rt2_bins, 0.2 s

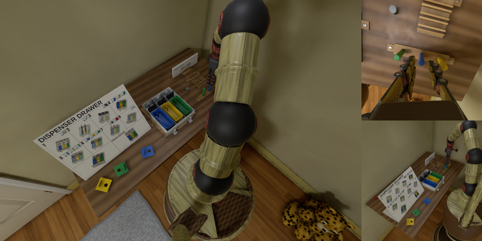R 425 -464 107, -1 0 -100, 27 -96 -1, 28. Base. Camera 25 142 857, 36 -32 -87, -66 -75 0

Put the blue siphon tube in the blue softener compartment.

0 127 127 117 128 128 128 201 128 128 128
